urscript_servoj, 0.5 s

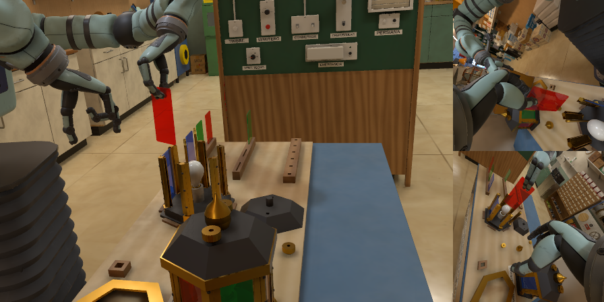R joints 145 92 -146 130 -92 34 -172, 409 -250 289, 0 0 -100, 80 60 0, 40, tips 13 3 104, 13 75 105, 5 37 62. L joints 87 26 -54 69 143 -98 -44, 483 -62 304, 12 -17 -98, 64 77 -6, 0, tips 13 -34 104, 17 -44 105, 4 -44 105. Torso joints 289. Base. Camera 665 -912 491, -6 93 -35, 100 4 -8
servoj([2.5391, 1.6122, -2.5524, 2.2628, -1.6059, 0.5871, -3.0104]) # right
rq_move(128) # right
set_thumb([0.013, 0.003, 0.104]) # right
set_index([0.013, 0.075, 0.105]) # right
set_middle([0.005, 0.037, 0.062]) # right
servoj([1.5230, 0.4536, -0.9439, 1.2016, 2.5039, -1.7019, -0.7703]) # left
rq_move(255) # left
set_thumb([0.013, -0.034, 0.104]) # left
set_index([0.017, -0.044, 0.105]) # left
set_middle([0.004, -0.044, 0.105]) # left
set_torso([0.289])
set_base([0.000, 0.000, 0.0000])

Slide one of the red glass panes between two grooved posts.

servoj([2.5418, 1.6154, -2.5524, 2.2632, -1.6039, 0.5902, -3.0146]) # right
rq_move(127) # right
set_thumb([0.013, 0.003, 0.105]) # right
servoj([1.4723, 0.4484, -0.9750, 1.2225, 2.4466, -1.6404, -0.8237]) # left
set_thumb([0.014, -0.047, 0.099]) # left
set_index([0.017, -0.036, 0.101]) # left
set_middle([0.004, -0.039, 0.103]) # left
